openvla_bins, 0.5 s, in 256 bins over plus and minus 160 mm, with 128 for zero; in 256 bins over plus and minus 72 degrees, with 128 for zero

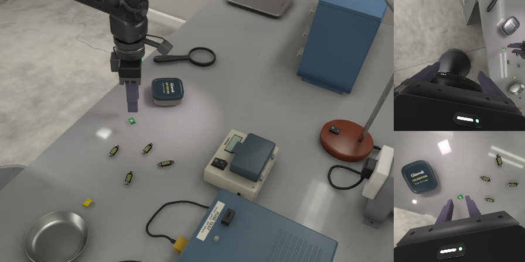R -157 -74 1012, -7 69 72, 6 72 -69, 36. L -408 -397 950, -6 69 72, 56 62 -55, 110. Camera 756, 6 -69 -72

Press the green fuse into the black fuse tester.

128 145 149 131 100 99 84 128 128 128 128 128 128 255
